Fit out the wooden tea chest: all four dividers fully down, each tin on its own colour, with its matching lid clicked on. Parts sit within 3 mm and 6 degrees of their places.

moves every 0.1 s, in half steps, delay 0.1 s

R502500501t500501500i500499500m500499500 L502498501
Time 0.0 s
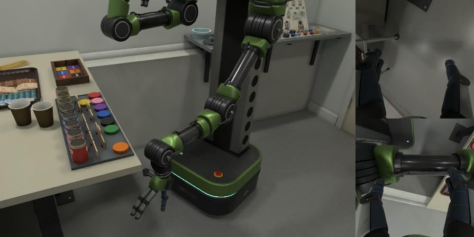C529 R474551609500600500434500425126t500425646i512574647m488574647e435572571 L481701440469588464558548566126t500575645i512426647m488426647e545634513

R500498500503500497500t500509500i500491500m500491500 L503498500
R497498495506500492500t500512500i500488500m500488500 L507498498
R492500488514498486500t500511499i500489499m500489499 L512498494499498502500
R488502480520496478500t500510499i500490499m500490499 L519498489497496503500
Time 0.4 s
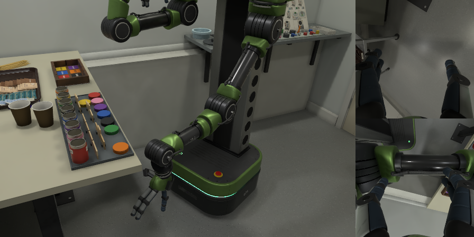C529 R474551609502600502434503425111t500435646i512563647m488563647e435573571 L481701440469588464558548566126t500575645i512426647m488426647e545634513

R484506472528494471500t500511500i500489500m500489500 L529496483497494503500
R483512463536492465500t500512500i500488500m500488500 L539496477496492502500
R483516458545488457500t500512500i500488500m500488500 L548496472495490503500
R488518454556486450500t500501500i500499500m500499500 L555496470495488503500
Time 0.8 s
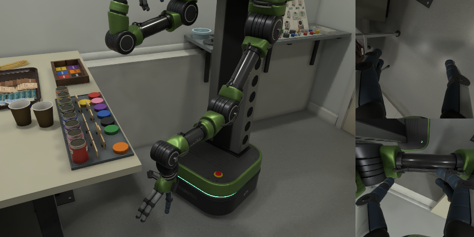C529 R471552604520596521440529425084t500449646i512550647m488550647e439586570 L487701436469587461554550568126t500575645i512426647m488426647e548636513

R497508456568484441500t500512500i500491500m500491500 L565492467493486505500
R504496460578482437500t500504500i500495500m500495500 L574492465493484505500
R505478458587482434500t500504500 L584490465491484505500
R503464451591482435500t500512498i500490499m500490499 L590488464491482505500
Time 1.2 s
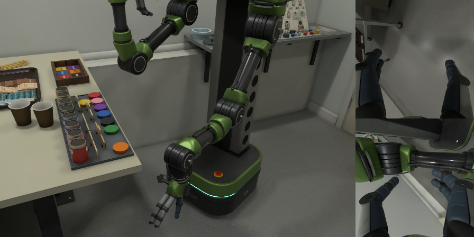C529 R471552597546567559465574443068t500457646i512542647m488542647e450608570 L498700430470584455547554570126t500575645i512426647m488426647e554640514

R500454436592484433500t500501500i500499500m500499500 L599486466489482507500
R495448419591486432500t500498500 L606484467489480507500
R492448398588492432500 L615484472488478506500
R490452382587496434500t500497500i500502500m500502500 L620480475488476506500
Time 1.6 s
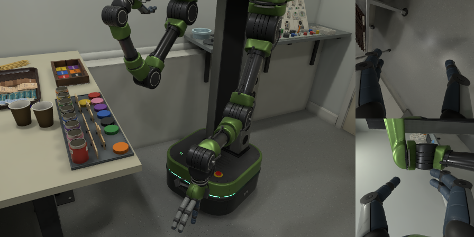C529 R471543586554504584506599491063t500459645i512540647m488540647e465628576 L515697424472580447537560571126t500575645i512426647m488426647e563645517

R492464363586504438500 L625476482486476504500
R493474349588510442500 L628474487486476504500
R498490337588516450500 L632472495486476504500
R502506328589518456500 L632470501485474503500
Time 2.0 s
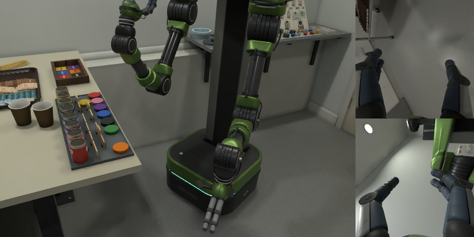C529 R469535561546444569542582539066t500458645i512541646m488541646e478640583 L537693420478575438525566571126t500575645i512426647m488426647e573650522

R510526321588522463500 L633466510485474503500
R517542319589524472500 L633464517485474503500
R527560319589526482500 L629462524486474502500
R535576323590526490500 L626460532484474500500
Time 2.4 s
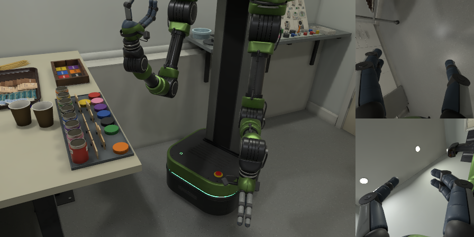C529 R470539528535409524563542566066t500457645i512541646m488541646e486647591 L561688421486569429512573568126t500575645i512426647m488426647e581654531

R545594331590526500500 L621458538484474500500
R555608342589524507500 L617456543484476500500
R563618358587520516500 L609456546484476500500
R570624374585516522500 L602456549487478500500
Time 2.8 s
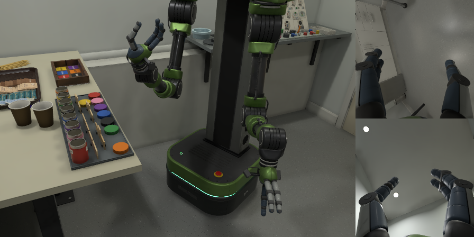C529 R478556497534411469573505568066t500457645i512541646m488541646e492651596 L582680427497562421502579562126t500575645i512426647m488426647e586657541

R575632391583512531500 L594458552487478500500
R581640406580510538500 L587456554488478498500
R584646424579506545500 L579458555487480497500
R582650443577504551500 L571458555490480497500
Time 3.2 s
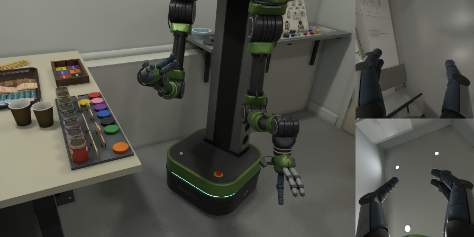C529 R491581476543444430579486559066t500457645i512541646m488541646e496652599 L599673436507556417494583555126t500575645i512426647m488426647e588659551

R576654463577500557500 L566460553490482497500
R569656481575496560500 L558462552491484498500
R560658502574492564500 L551466548491486498500
R549658522573490566500 L543468545491486498500
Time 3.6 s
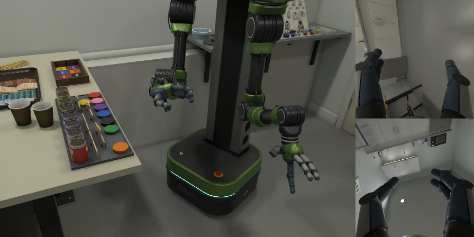C529 R505609469553497415584488553066t500457645i512541646m488541646e499653599 L610666445516551415490586550126t500575645i512426647m488426647e588659559

R536654542573486569500 L536472539491488498500
R521648560573484569500 L529474534494490498500
R508636576571482568500 L523480526496492499500
R497624590573482566500 L517484521
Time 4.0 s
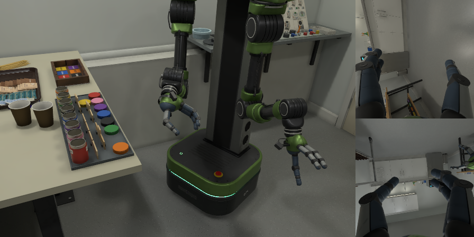C529 R511638476549553430582498557066t500457645i512541646m488541646e502653599 L617662451523547415488588545126t500575645i512426647m488426647e586659565

R487606600570480563500 L510490513498496499500
R479586603566480558500 L505494509498498499500
R474566600561480552500
R473546591553482545500
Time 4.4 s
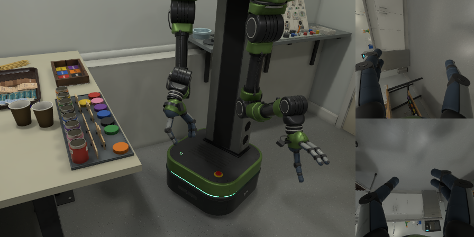C529 R508657494528589465575502566066t500457645i512541646m488541646e504653599 L619660453525546415487589544126t500575645i512426647m488426647e586659566

R475530580546486539500
R476518568538488533500
R479510552530490527500
R481504536521490522500
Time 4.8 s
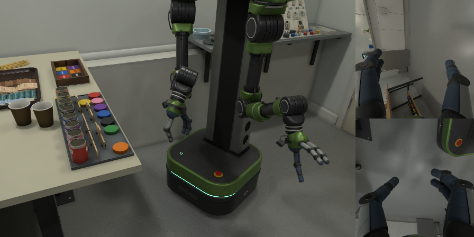C529 R503663508508599492569500573066t500457645i512541646m488541646e506653599 L619660453525546415487589544126t500575645i512426647m488426647e586659567

R488500521513492516500
hold
hold
hold
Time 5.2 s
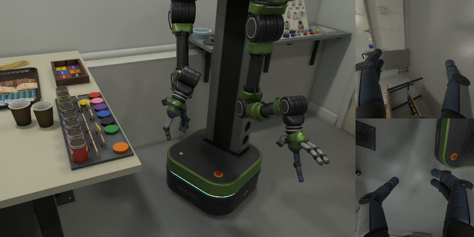C529 R501663512500600500565500576066t500457645i512541646m488541646e507652599 L619660453525546415487589544126t500575645i512426647m488426647e586659567

R499500502
hold
L500496503
R499500504
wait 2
R499498502
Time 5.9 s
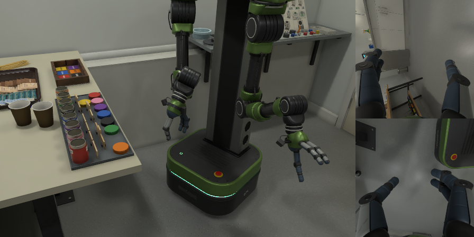C529 R501664512500600500566500576066t500457645i512541646m488541646e507653599 L619660454525546415487589544126t500575645i512426647m488426647e586659567

L500498503
hold
R500496503 L500496503
R500490503e500492500 L500490503e500492500
R502482501e500482500 L499480502e500482500
R500472500e500470500 L499470502e500472500
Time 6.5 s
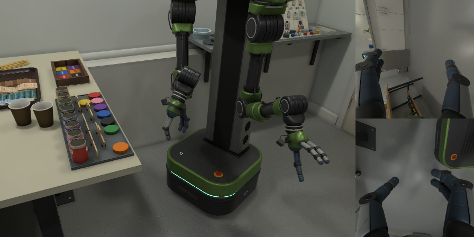C529 R501663512500600500566500576066t500457645i512541646m488541646e507652599 L619660454525546415487589544126t500575645i512426647m488426647e586659567

R499462502e500462500 L499462502e500462500
R499452502e498454499 L500452503e501454498
R500442503e500448497 L500442503e501450496
R500434503e501446493 L500434503e503448493
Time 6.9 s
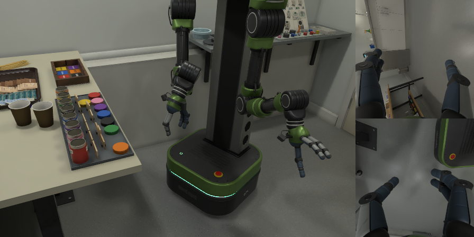C529 R501657512500600500566500576066t500457645i512541646m488541646e507646599 L619654454525546415487589544126t500575645i512426647m488426647e586653567

R500438503e501446496 L502438501e502450494
R499444502e500448497 L500444500e500448497
R500446500e500448497 L499446502e501448498
R500450500e500448500 L499448502e500448500
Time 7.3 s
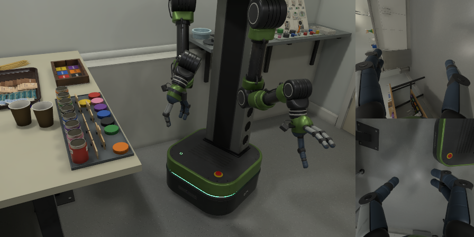C529 R501647512500600500566500576066t500457645i512541646m488541646e507637598 L619643454525546415487589544126t500575645i512426647m488426647e586644566

R500448503e500448500 L500446503e500448500
R500448503e500448500 L500446503e500448500
R500446503e500448500 L500448503e500448500
R499446502e500448497 L500446503e501448498
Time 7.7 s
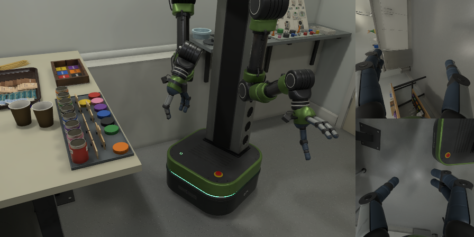C529 R501638512500600500566500576066t500457645i512541646m488541646e507628598 L619634454525546415487589544126t500575645i512426647m488426647e586635566

R499448502e500448500 L499448502e500448500
R499450502e500448500 L499448502e500448500
R500448503e500448500 L499446502e500448500
R500448503e500448500 L500446503e500448500
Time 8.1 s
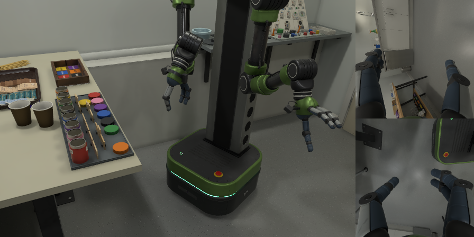C529 R501629512500600500566500576066t500457645i512541646m488541646e507619598 L619625454525546415487589544126t500575645i512426647m488426647e586626566

R500444503e501448498 L500444503e501448498
R500446503e500448500 L500448503e500448500
R500446503e501448498 L500446503e501448498
R500450503e500448500 L500448503e500448500
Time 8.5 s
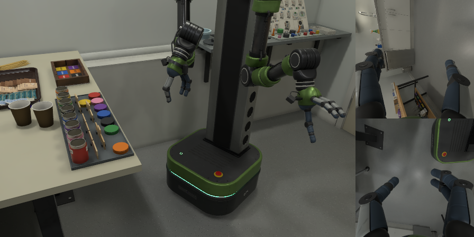C529 R501620512500600500566500576066t500457645i512541646m488541646e507610598 L619616454525546415487589544126t500575645i512426647m488426647e586617566

R500450503e500448500 L500448503e500448500
R499448502e500448500 L500448503e500448500
R499448502e500448500 L500448503e500448500
R499446502e498448499 L499446502e501448498
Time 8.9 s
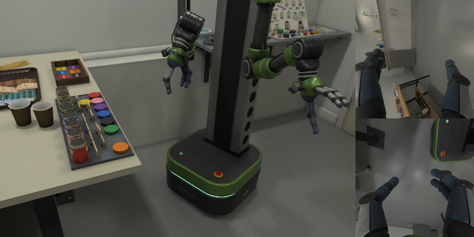C529 R501611512500600500566500576066t500457645i512541646m488541646e507601598 L619607454525546415487589544126t500575645i512426647m488426647e586608566

R500448503e500448500 L499446502e501448498
R500446503e501448498 L499446502e501448498
R500448503e500448500 L500446503e500448500
R500446503e500448500 L500446503e500448500
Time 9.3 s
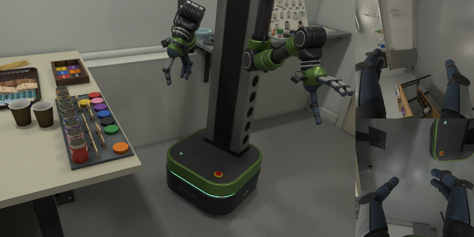C529 R501602512500600500566500576066t500457645i512541646m488541646e507592598 L619598454525546415487589544126t500575645i512426647m488426647e586599566

R500450503e500448500 L500450503e499448502
R500456503e500450503 L500456503e499448504
R500466503e499456504 L500466503e498454506
R500476503e499470504 L500474503e499468504
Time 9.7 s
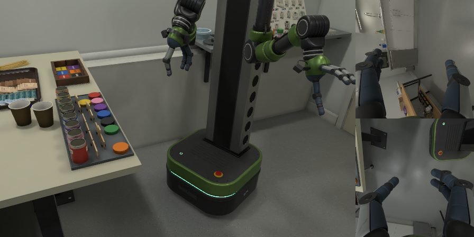C529 R501593512500600500566500576066t500457645i512541646m488541646e507583598 L619590454525546415487589544126t500575645i512426647m488426647e586590566

hold
hold
hold
hold
B505499496
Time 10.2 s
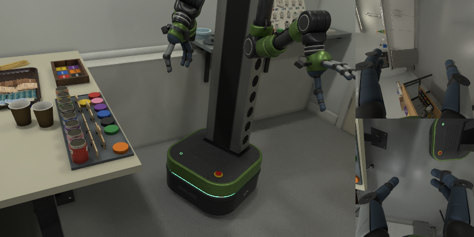C529 R501591512500600500566500576066t500457645i512541646m488541646e507579599 L619587454525546415487589544126t500575645i512426647m488426647e586586567

B514498488
B526497478
B536495469
B546493461
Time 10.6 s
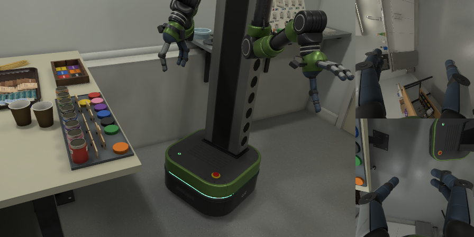C529 R495590511499600500568501573066t500457645i512541646m488541646e503579597 L611586449522545414488589544126t500575645i512426647m488426647e580586562

B553491455
B558490450
B561489447
B562489446
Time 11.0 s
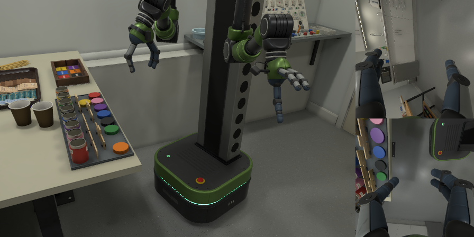C529 R465590506500600500576500564066t500457645i512541646m488541646e484579591 L572587430511546412494589545126t500575645i512426647m488426647e557586547

B561490448
B557490451
B552491455
B545493461
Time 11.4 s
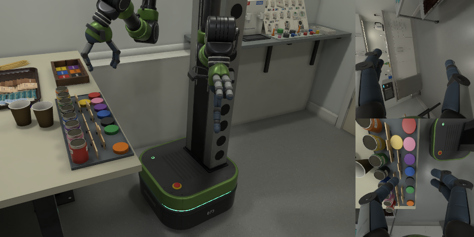C529 R429591506500600500585500552066t500457645i512541646m488541646e462579587 L524587414498546411501589546126t500575645i512426647m488426647e527586533

R503496505 B536495468
B526496477
B514498487
hold
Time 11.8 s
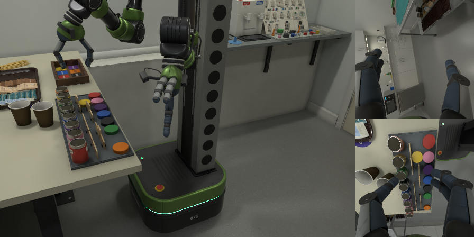C529 R407591509500600500590500544066t500457645i512541646m488541646e447579587 L492587409489546412506589545126t500575645i512426647m488426647e507586526

hold
hold
hold
hold
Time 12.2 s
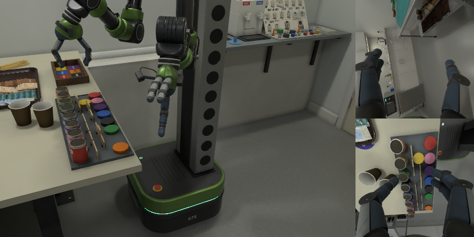C529 R407590509500600500590500543066t500457645i512541646m488541646e447579586 L492587409488546412505589545126t500575645i512426647m488426647e506586526

hold
hold
hold
hold
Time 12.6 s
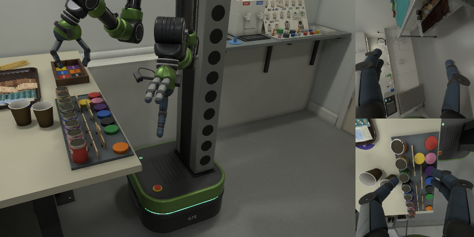C529 R406590509500600500590500543066t500457645i512541646m488541646e446579586 L490587408489546412506589545126t500575645i512426647m488426647e506586525

hold
hold
hold
hold
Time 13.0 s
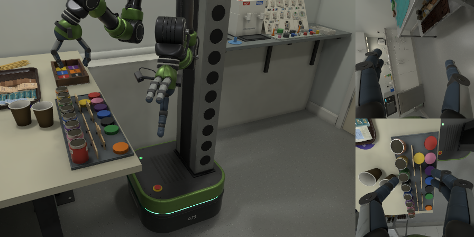C529 R406590509500600500590500543066t500457645i512541646m488541646e446579586 L491587409489546412506589545126t500575645i512426647m488426647e506586525

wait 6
R503498503
hold
hold
R500498503
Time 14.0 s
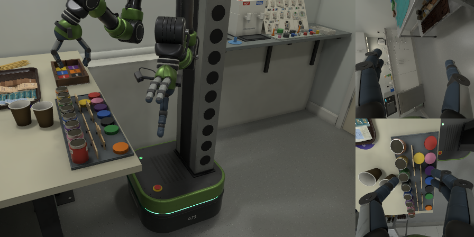C529 R406590509500600500590500543066t500457645i512541646m488541646e446579586 L491587409489546412506589545126t500575645i512426647m488426647e506586525

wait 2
R504500495t500509500i500492500m500492500
R508502486t500512500i500488500m500488500
R517506470t500512500i500488500m500488500
R523510455t500512500i500488500m500488500
R529514441t500512500i500488500m500488500
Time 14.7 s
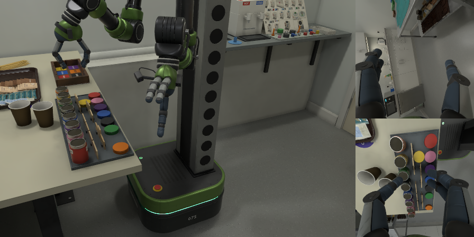C529 R407591507500600500590500543046t500468645i512531647m488531647e446579585 L491587409489546412506589545126t500575645i512426647m488426647e506586525

R531518435t500512500i500488500m500488500
R533520434t500505500i500495500m500495500
R533520434t500509497i500493498m500493498
R533520434t500503500i500497500m500497500
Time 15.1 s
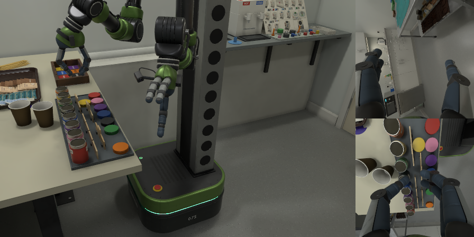C529 R412594496500600501590500543021t500481645i512519647m488519647e447576578 L491587409489546412506589545126t500575645i512426647m488426647e506586525

R531522435t500508497i500493498m500493498
R531524435t500519491i500485494m500485494
R531526435t500501500i500499500m500499500
R531526435t500507497i500494498m500494498
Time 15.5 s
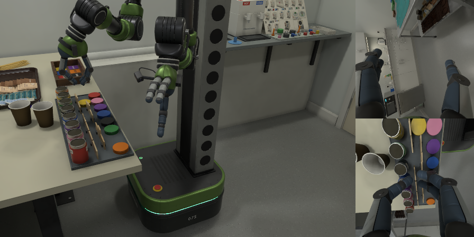C529 R417598484500600501590500543001t500492642i512510644m488510644e449572571 L491587409489546412506589545126t500575645i512426647m488426647e506586525

R532530438t500490505i500507503m500507503
R532532438t500492504i500505503m500505503
R529538441
R523544452
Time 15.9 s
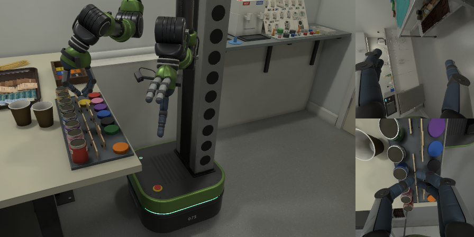C529 R423604472500600501590500543006t500489644i512512645m488512645e450567563 L491587409489546412506589545126t500575645i512426647m488426647e506586525

R519548464
R511542480
R506530492
R502516501
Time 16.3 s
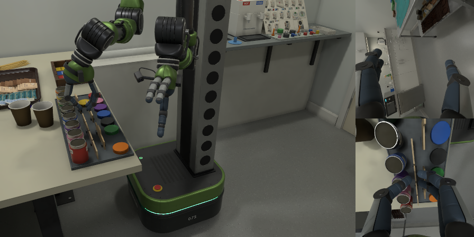C529 R426612464500600501590500543011t500486645i512514647m488514647e451562557 L491587409489546412506589545126t500575645i512426647m488426647e506586525

hold
R500500503
hold
hold
R502504504
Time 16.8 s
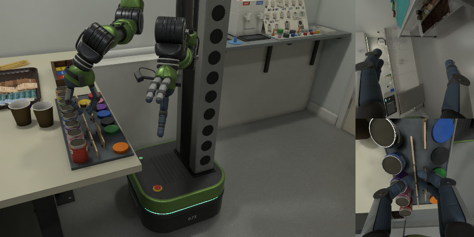C529 R426614464500600500590500543011t500485645i512514647m488514647e451562558 L491587409489546412506589545126t500575645i512426647m488426647e506586525

R502510504
R502524504
R502534504
R502544504
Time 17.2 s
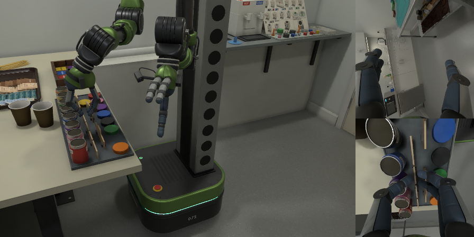C529 R426617464500600500590500543011t500485645i512514647m488514647e451563558 L491587409489546412506589545126t500575645i512426647m488426647e506586525

R500546503
R502542501
R502532501
R500522503
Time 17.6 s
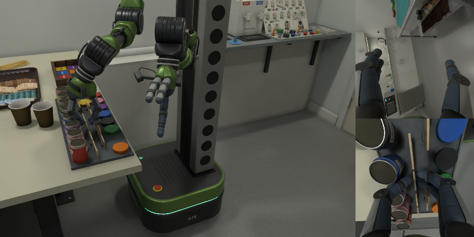C529 R426624464500600500590500543011t500485645i512514647m488514647e451563558 L491587409489546412506589545126t500575645i512426647m488426647e506586525

R500514503
hold
hold
hold
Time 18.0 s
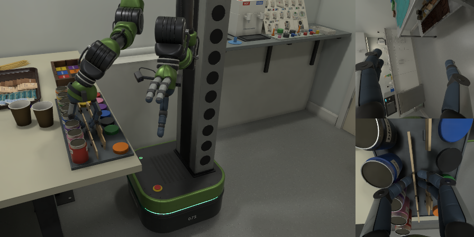C529 R426627464500600500590500543011t500485645i512514647m488513647e451562557 L491587409489546412506589545126t500575645i512426647m488426647e506586525

Rt500504500i500495500m500495500
hold
Rt500505500i500494500m500495500
Rt500505500i500494500m500494500
Rt500502500i500495500
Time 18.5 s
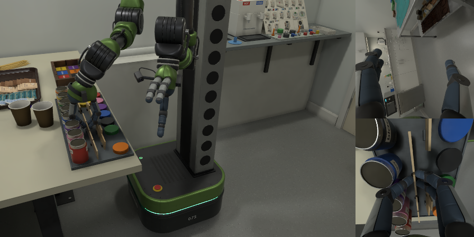C529 R426627464500600500590500543002t500490645i512509647m488509647e451562557 L491587409489546412506589545126t500575645i512426647m488426647e506586525

Rt500512494i500490495m500490495
Rt500524485i500481489m500481489
Rt500533477i500474484m500474484
R500494503t500531478
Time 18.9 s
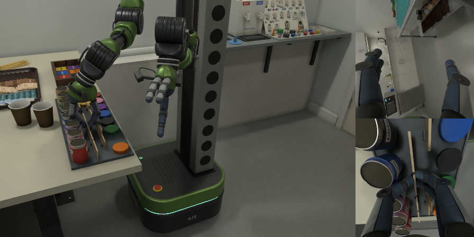C529 R427627464500600500590500543000t500492644i512507646m488507646e451562558 L491587409489546412506589545126t500575645i512426647m488426647e506586525

R500486503t500530479i500473484m500473484
R500468503t500530480
R500448503
R500426500
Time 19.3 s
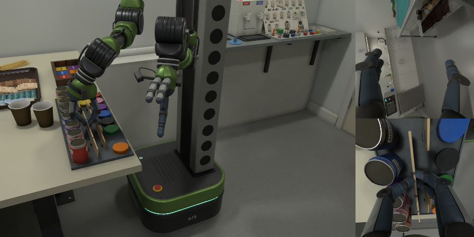C529 R427624464500600500590500543000t500493644i512507646m488507646e451563558 L491587409489546412506589545126t500575645i512426647m488426647e506586525

R502408501
R499404507
R495412516
R484432539501500498500
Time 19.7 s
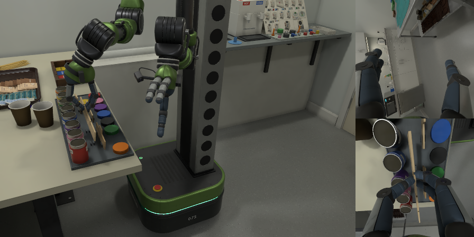C529 R426609465500600500590500543000t500493644i512507646m488507646e452563558 L491587409489546412506589545126t500575645i512426647m488426647e506586525

R470450566503500497500
R458464594504500495500
R450474614505500494500
R447480624
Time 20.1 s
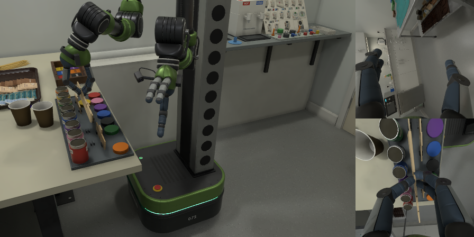C529 R421601476502600501590498543000t500493644i512507646m488507646e450567564 L491587409488546412506589545126t500575645i512426647m488426647e506586525

R444486627504500495500
R444490627504500495500
R444494627505500494500
R446496628507502495500
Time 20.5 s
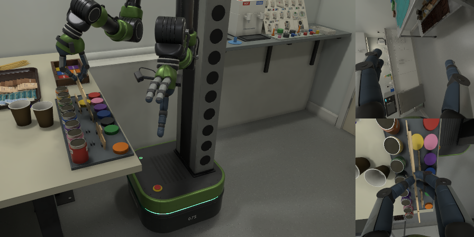C529 R412598498505600503590494543000t500493644i512507646m488507646e447576578 L491587409488546412506589545126t500575645i512426647m488426647e506586525

R446498628507502495500
R446500628505500494500
R443504629504500495500
R443506629504500495500
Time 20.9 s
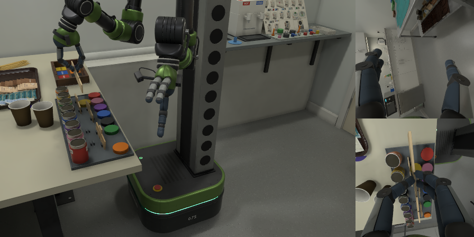C529 R402598520508599506590490542000t500493644i512507646m488507646e446581592 L491587409488546412506589545126t500575645i512426647m488426647e506586525

R444508627504500495500
R447512624505500494500t500529481
R448516620
R453520606505500497500
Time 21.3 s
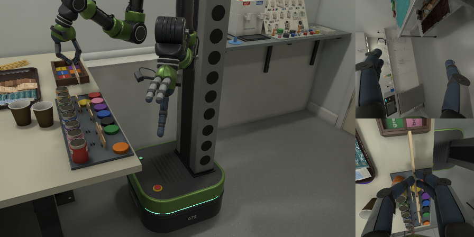C529 R392600542512599507590486542000t500493644i512507646m488507646e447584604 L491587409488546412506589545126t500575645i512426647m488426647e506586525

R463524588
R474524564504500498500
R484524539
R494518521501500498500
